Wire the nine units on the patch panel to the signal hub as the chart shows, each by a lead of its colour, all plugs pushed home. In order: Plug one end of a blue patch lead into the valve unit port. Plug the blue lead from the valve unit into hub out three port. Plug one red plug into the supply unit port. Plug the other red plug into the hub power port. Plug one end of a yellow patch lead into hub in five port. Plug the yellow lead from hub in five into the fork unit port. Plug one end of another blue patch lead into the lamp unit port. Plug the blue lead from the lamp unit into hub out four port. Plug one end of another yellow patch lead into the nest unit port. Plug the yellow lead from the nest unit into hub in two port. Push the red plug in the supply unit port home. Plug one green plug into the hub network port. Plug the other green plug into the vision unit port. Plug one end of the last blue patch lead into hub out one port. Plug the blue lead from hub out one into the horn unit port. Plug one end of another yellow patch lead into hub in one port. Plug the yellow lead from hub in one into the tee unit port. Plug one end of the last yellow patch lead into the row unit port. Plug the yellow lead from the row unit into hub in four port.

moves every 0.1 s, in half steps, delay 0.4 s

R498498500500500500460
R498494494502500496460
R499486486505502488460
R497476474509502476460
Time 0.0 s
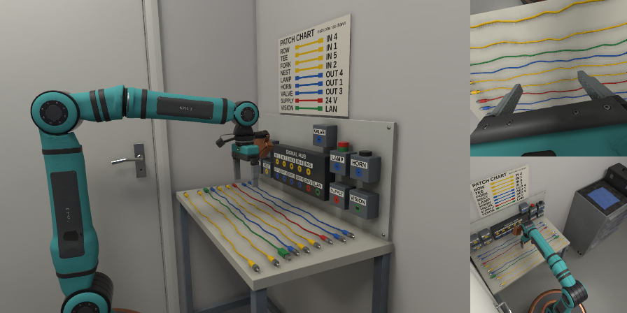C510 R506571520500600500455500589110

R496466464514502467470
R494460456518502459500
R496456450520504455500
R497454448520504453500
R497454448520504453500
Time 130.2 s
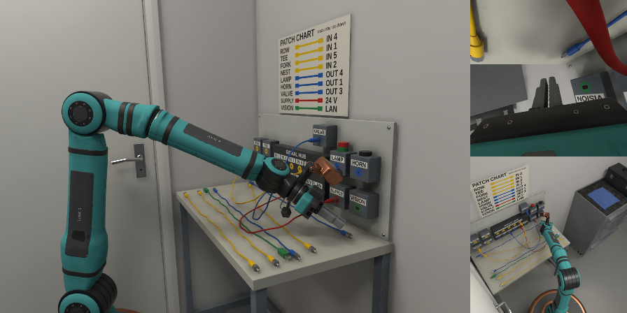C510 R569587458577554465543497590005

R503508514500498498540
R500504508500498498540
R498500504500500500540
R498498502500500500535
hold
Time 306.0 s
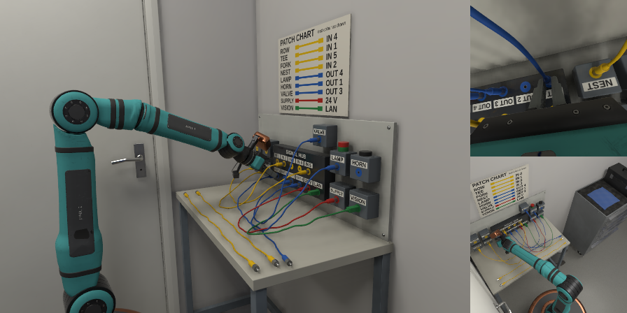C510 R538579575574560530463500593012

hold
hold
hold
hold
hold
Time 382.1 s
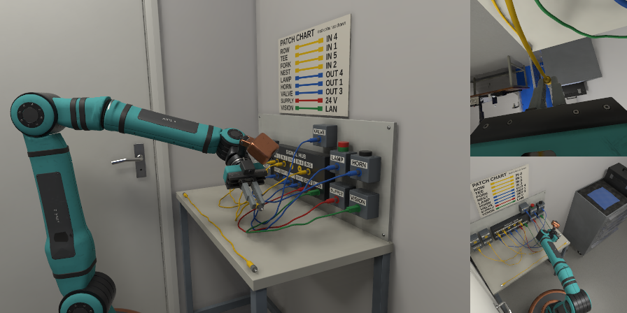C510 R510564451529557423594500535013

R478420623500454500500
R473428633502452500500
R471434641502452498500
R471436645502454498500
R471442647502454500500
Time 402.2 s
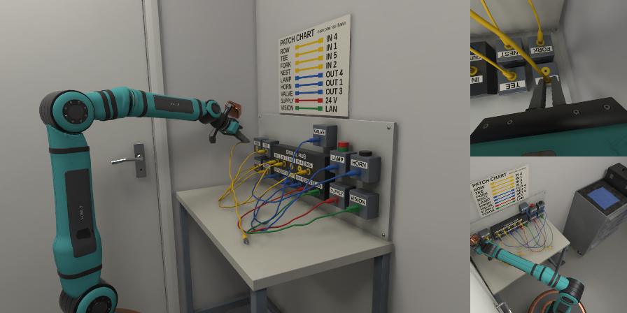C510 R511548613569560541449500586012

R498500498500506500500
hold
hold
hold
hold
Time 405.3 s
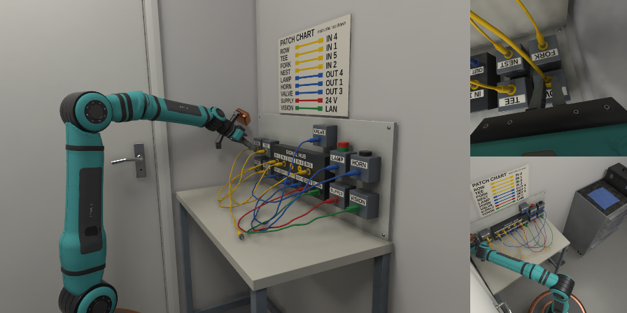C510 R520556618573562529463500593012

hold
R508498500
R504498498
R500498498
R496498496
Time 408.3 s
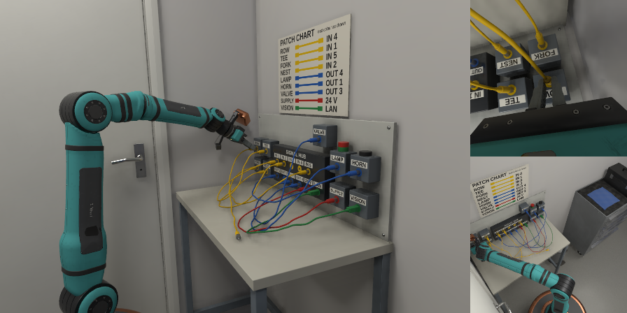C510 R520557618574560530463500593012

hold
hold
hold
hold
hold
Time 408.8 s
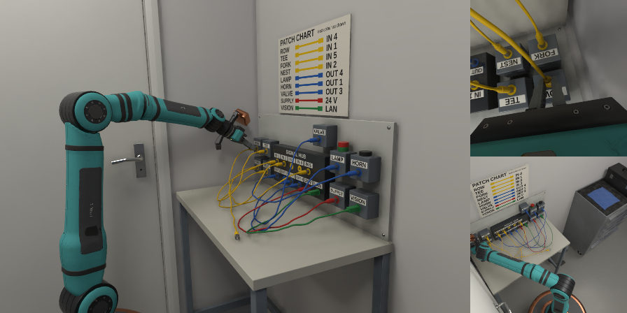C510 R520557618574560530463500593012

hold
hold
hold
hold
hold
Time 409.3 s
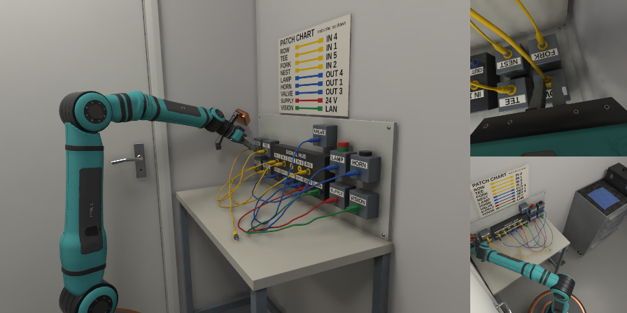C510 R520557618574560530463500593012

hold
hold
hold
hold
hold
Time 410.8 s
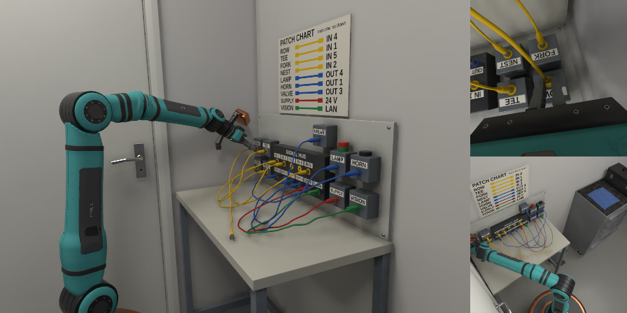C510 R520557618574560530463500593012

hold
hold
hold
hold
hold
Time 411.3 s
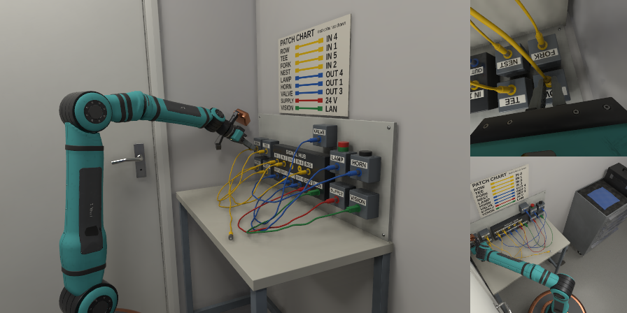C510 R520557618574560530463500593012

hold
hold
hold
hold
hold
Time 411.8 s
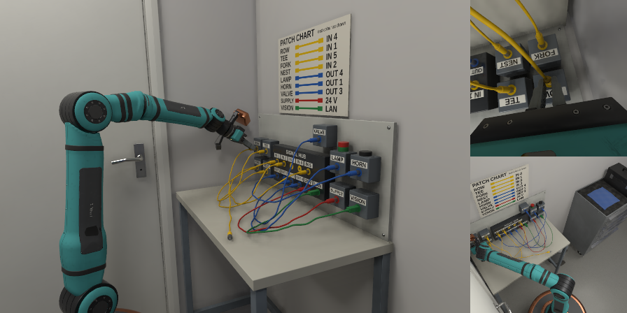C510 R520557618574560530463500593012

hold
hold
hold
hold
hold
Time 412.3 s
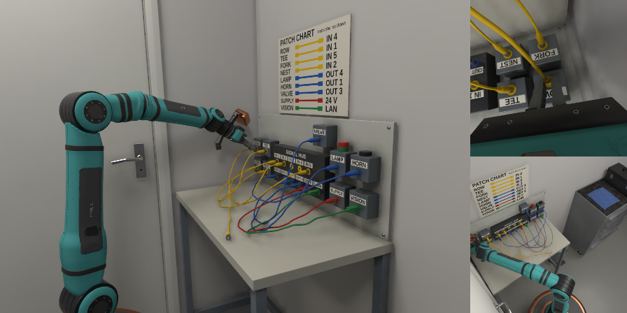C510 R520557618574560530463500593012

hold
hold
hold
hold
hold
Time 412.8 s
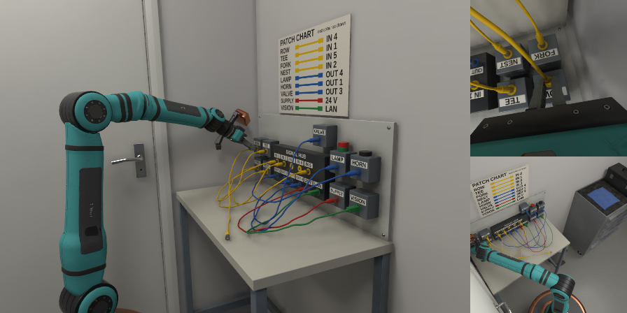C510 R520557618574560530463500593012

hold
hold
hold
hold
hold
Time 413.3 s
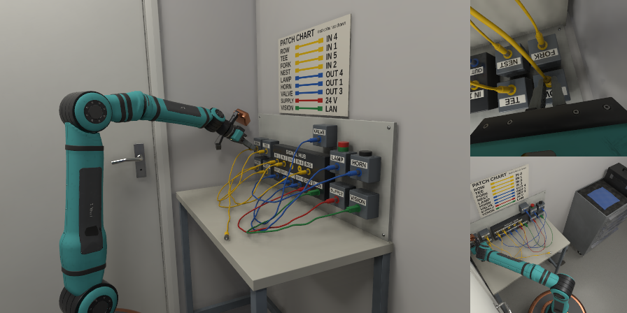C510 R520557618574560530463500593012

hold
hold
hold
hold
hold
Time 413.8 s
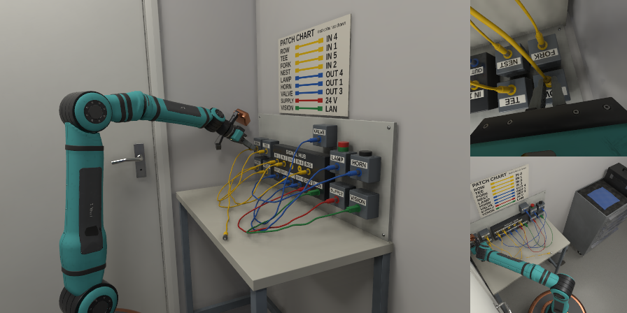C510 R520557618574560530463500593012

hold
hold
hold
hold
hold
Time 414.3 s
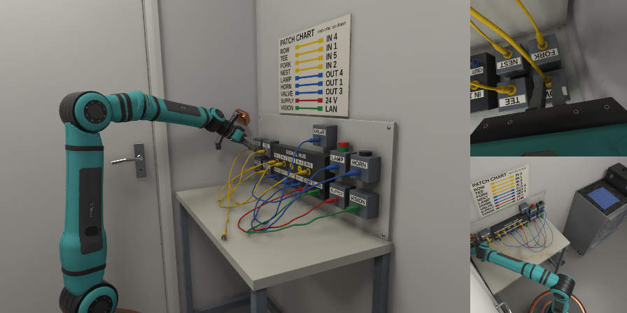C510 R520557618574560530463500593012

hold
hold
hold
hold
hold
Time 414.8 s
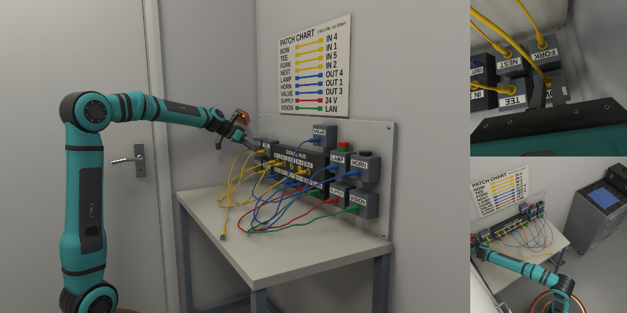C510 R520557618574560530463500593012

hold
hold
hold
hold
hold
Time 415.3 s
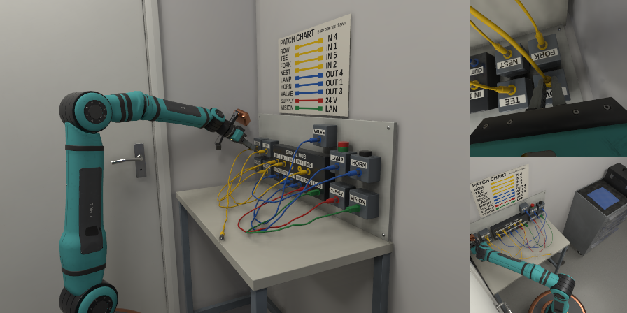C510 R520557618574560530463500593012

hold
hold
hold
hold
hold
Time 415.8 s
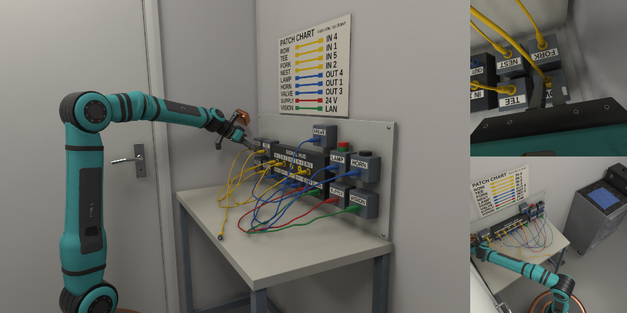C510 R520557618574560530463500593012

hold
hold
hold
hold
hold
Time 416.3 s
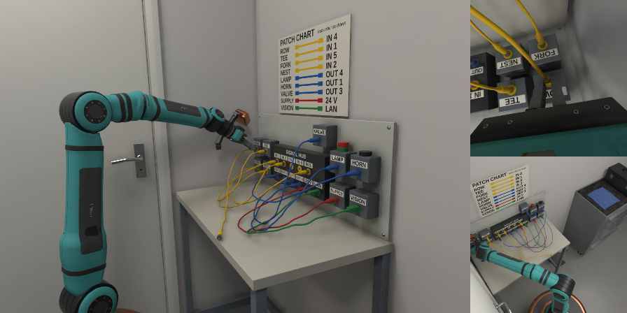C510 R520557618574560530463500593012

hold
hold
hold
hold
hold
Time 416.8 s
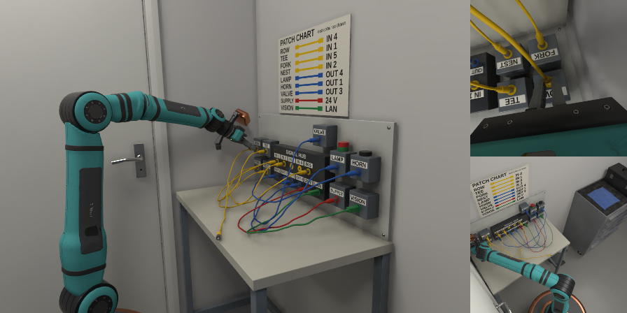C510 R520557618574560530463500593012

hold
hold
hold
R494496496500500500514
R494496496500500500510
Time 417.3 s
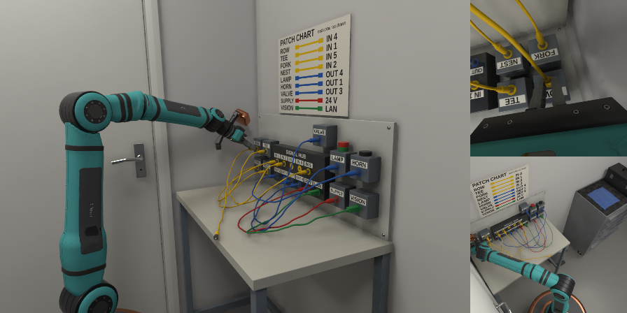C510 R520557618574560530463500593012

R496496496
hold
R500498498
R488480493
R475458485
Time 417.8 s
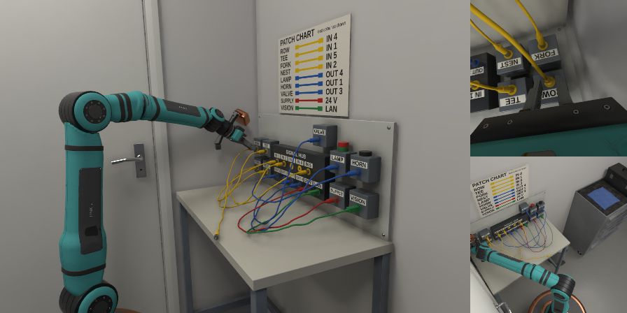C510 R519556617574560530463500593022

R458440466500504500500
R447434443500512500540
R444446417500524500540
R447468395500536500540
R450486375500546498522
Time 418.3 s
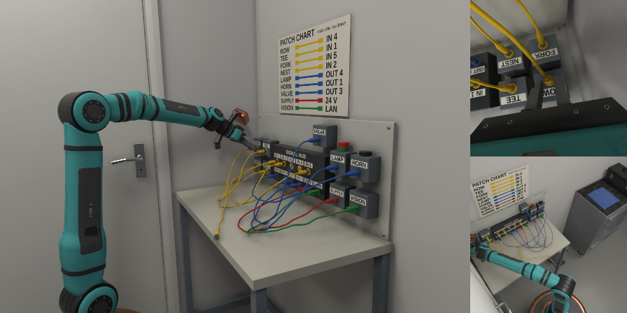C510 R518554616574560529463500593022

R453500364500552498500
R451504355500556498500
R449506351498556498500
R449510349498556498500
R449512347498556498500
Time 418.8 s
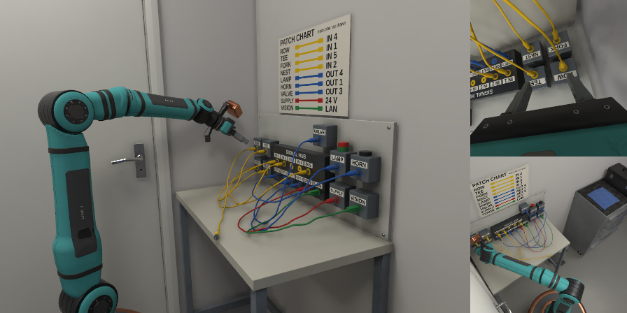C510 R508546600579560516480500598070

R450518345498556498500
R450524345498556498500
R453528352498556498500
R457532360498558498500
R460534368498558500500
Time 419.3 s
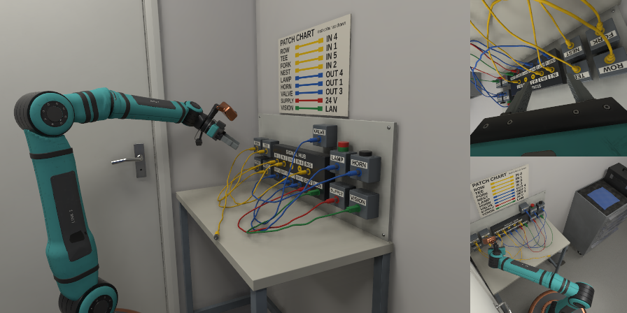C510 R500548573580559488515500599070

R464538374498558500500
R464540376498556502500
R466544376498556500500
R466548376498556502500
R466550376498556500500
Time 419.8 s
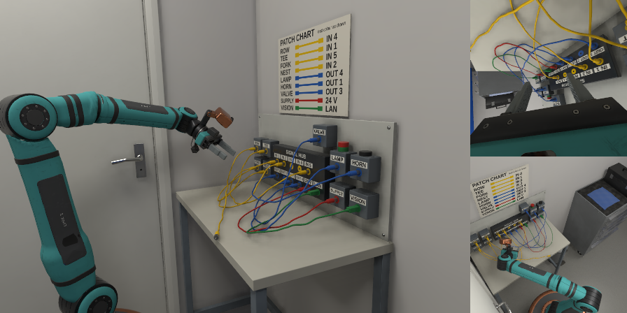C510 R492554546571558461549499587070

R466554376500556502500
R468554376500556500500
R468556376500556500500
R468556376498556500500
R468556378498556502500
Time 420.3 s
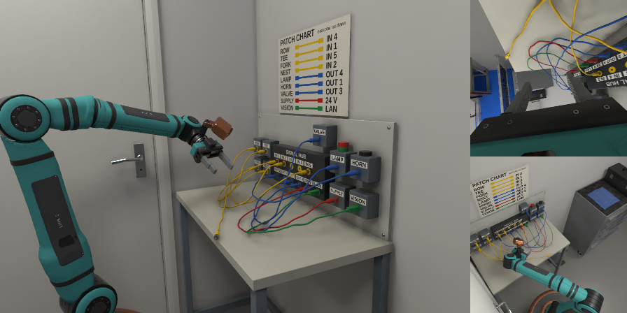C510 R486563523553558438576500565070

R468554382498556502500
R471552392498552502500
R477552407498548500500
R482558415498534500500
R488570421500522500500
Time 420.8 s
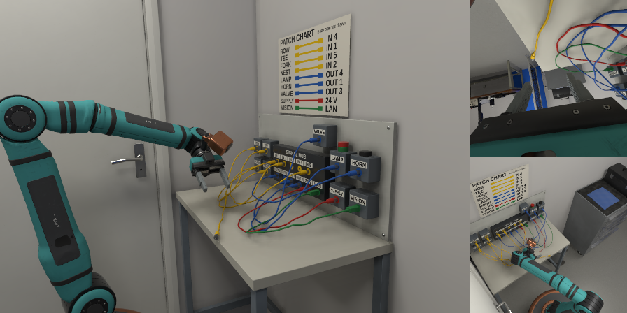C510 R481573501529558424594500535070

R491576429
R495580442
R498570458
R499560472
R499544482
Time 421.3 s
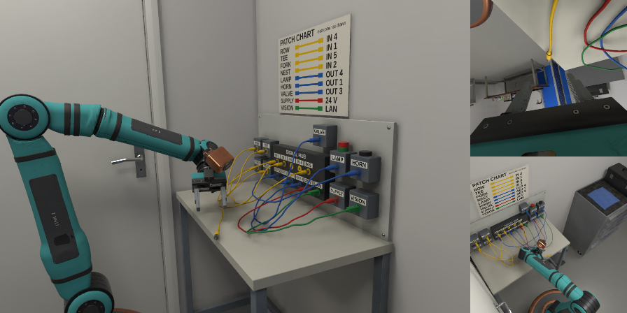C510 R478584483509558419599500511070

R498534490
R498520494
hold
hold
hold
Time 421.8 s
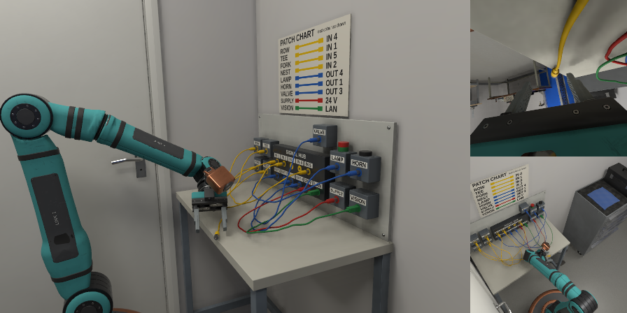C510 R478596476508558419600500509070

R498500500500500500460
R498500500500500500460
R498498500500500500460
R498498500500500500460
R498498498500500500472
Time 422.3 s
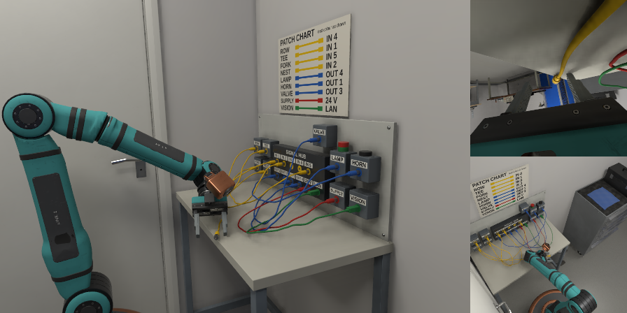C510 R478598476508558419600500510070

hold
hold
hold
R498498500
hold
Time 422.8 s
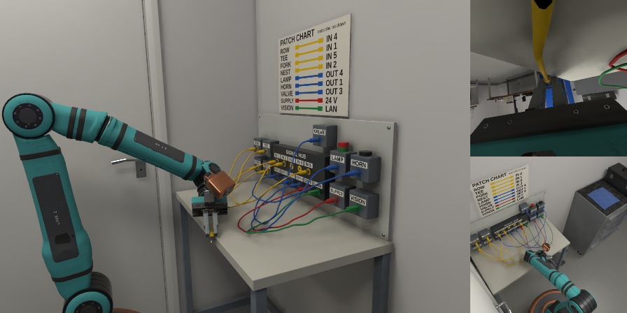C510 R478598476508558419600500510013

hold
R504480502
R514460505
R540456510
R563468515
R571488518
R563502515
R541512512
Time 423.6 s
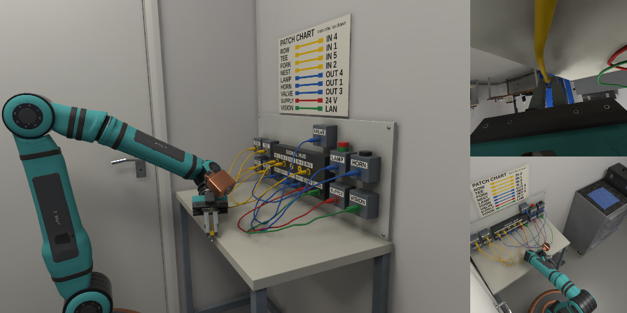C510 R479596476508558419600500510013

R524518507
R512520505
R506520502
hold
R500506500500500500515
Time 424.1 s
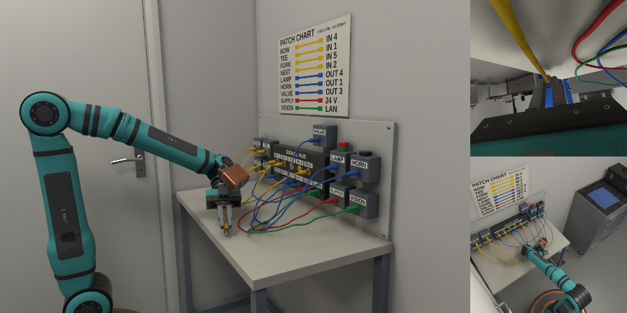C510 R490594479507557419600501509013

R500504498502498500505
hold
hold
R498498500500500498500
R498500500
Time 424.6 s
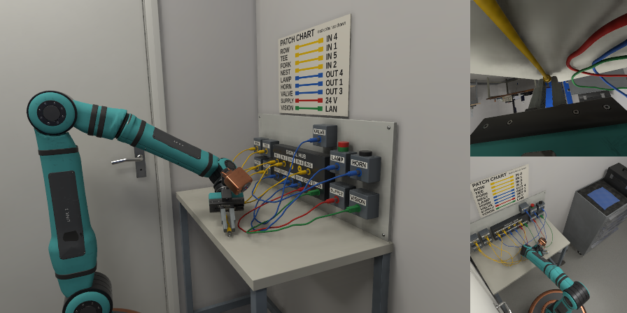C510 R491597480507557418600501509025

R498504500
R498504500
hold
hold
R498498500500500500482
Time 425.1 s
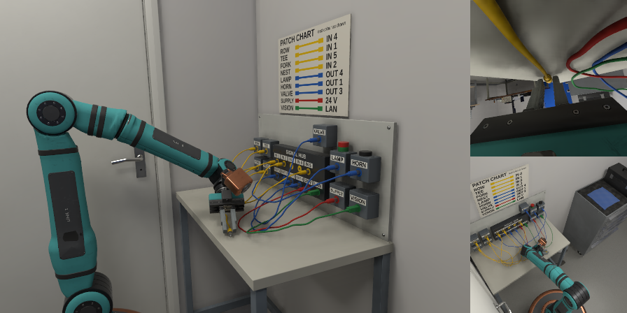C510 R491598480508557419600500510018

R498498500
hold
hold
hold
hold
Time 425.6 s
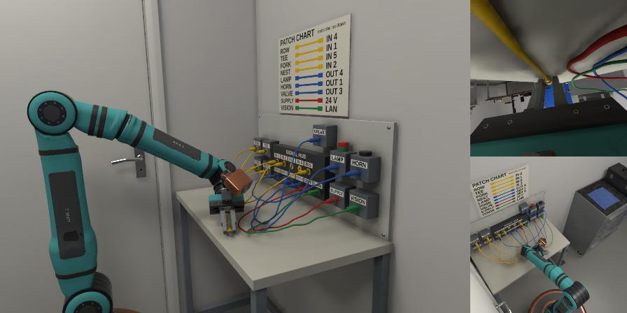C510 R491598480508557419600500510013

R498472506500496500500
R499442512500490500500
R501412524500482500500
R502398534500474500500
R506404540500464500500
R508412542500454500500
R510420545500448500500
R512422549500446500500
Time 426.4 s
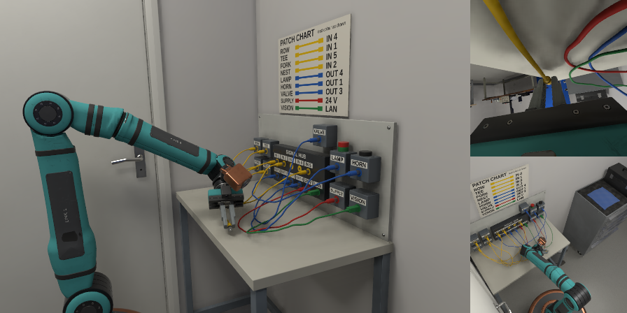C510 R491590482512558419599500515013

R516422551500444498500
R517424555500444498500
R519428553500444498500
R523432553502442498500
R529438554502442500500
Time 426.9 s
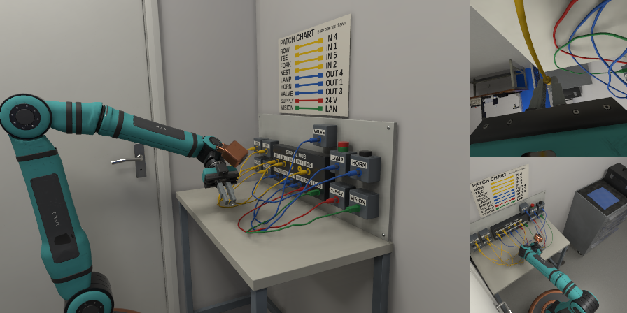C510 R493575490535558426590501543013

R533444554502444500500
R537450552500444498500
R542456550500444498500
R544462546500442498500
R546466544502442498500
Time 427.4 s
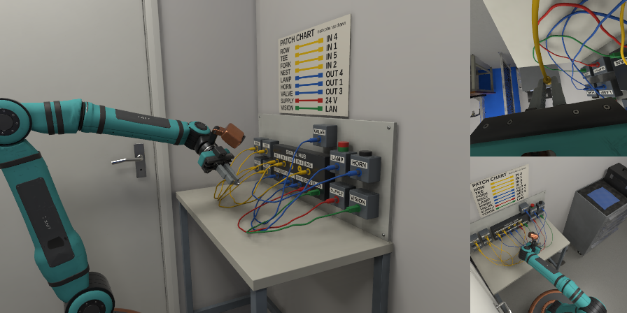C510 R497562500559558443569501572013

R550470545502442498500
R554474547502442498500
R558480545502442500500
R558484545502444500500
R558488541502444500500
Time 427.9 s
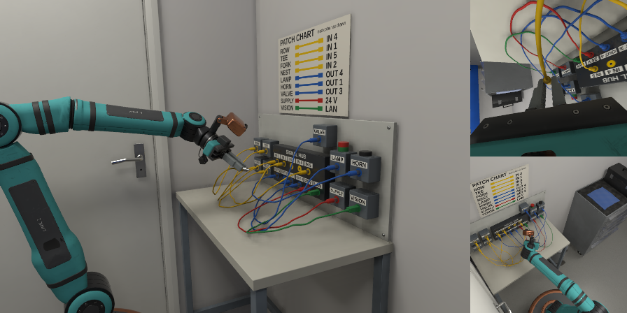C510 R505555510575558468539501592013

R556488539502444498500
R552490535502444498500
R552492533502446498500
R564496537500452498500
R584502544500460498500
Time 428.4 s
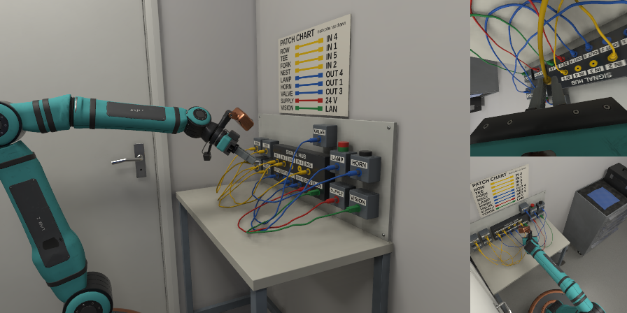C510 R516552519581559497504500600013

R596510549500470500500
R600522547500478502500
R582522536500484502500
R561518527
R537512516500492500500
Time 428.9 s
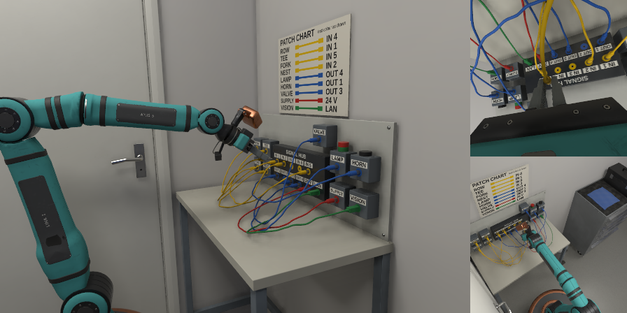C510 R528551526578558522472500596013

R522506509
R512504505
hold
hold
hold
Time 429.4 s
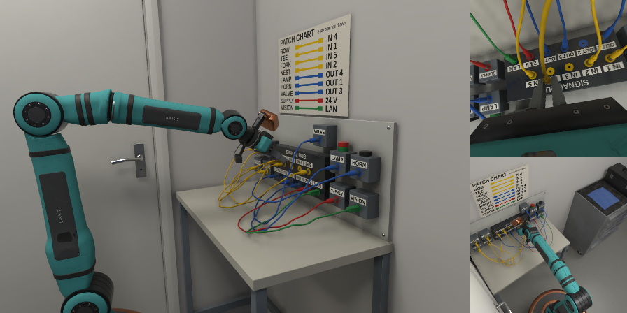C510 R541555532575559529464500593013

hold
hold
hold
R498496502
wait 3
R508516504
R520534509
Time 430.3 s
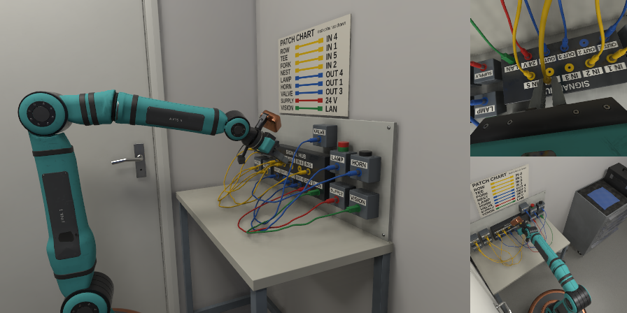C510 R543556533575559530463500593013

R529546513502500498500
R533544516
R531532514
R527518511
R526508509
R522502509
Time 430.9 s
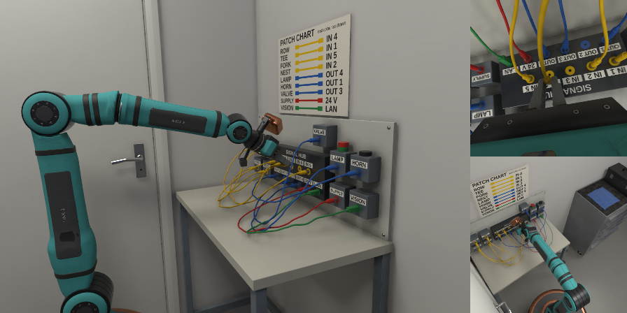C510 R546561534575559530463500593013

R520498509
R518496509
R520498509
R520498509
R518498507
